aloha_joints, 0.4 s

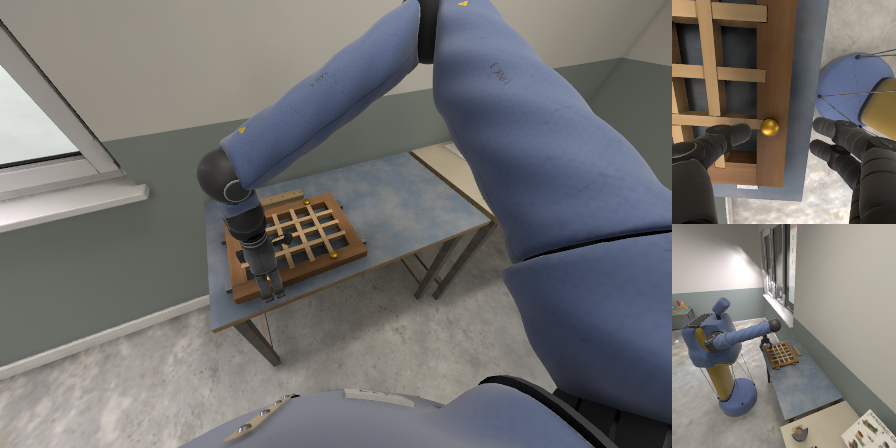R joints 109 1 -109 125 -64 5 13, 468 151 66, 1 1 -100, -95 -32 -1, 73, tips 0 -52 172, 15 44 173, -15 44 173. Torso joints 629. Base. Head -5 47. Camera 136 -8 644, 67 -6 -74, -8 -100 0
[1.899, 0.023, -1.900, 2.177, -1.125, 0.079, 0.227, 0.48, 0.000, -0.052, 0.172, 0.015, 0.044, 0.173, -0.015, 0.044, 0.173, 0.629, 0.000, 0.000, 0.000, -0.085, 0.824]

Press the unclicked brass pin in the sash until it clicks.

[1.997, 0.134, -1.849, 2.205, -1.145, 0.205, 0.163, 0.64, 0.000, -0.060, 0.176, 0.015, 0.058, 0.179, -0.015, 0.058, 0.178, 0.628, 0.000, 0.000, 0.000, -0.084, 0.824]
